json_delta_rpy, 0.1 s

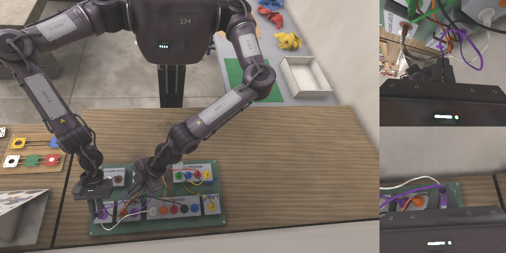R 678 -290 972, 73 -1 -68, -1 -100 0, 11. L 618 -170 1011, 34 -62 -71, 87 49 0, 2. Base. Camera 769 -47 1722, -49 12 -87, 9 99 9

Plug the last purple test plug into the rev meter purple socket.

{"right": {"grip": 0.00}, "left": {"grip": 0.16}}
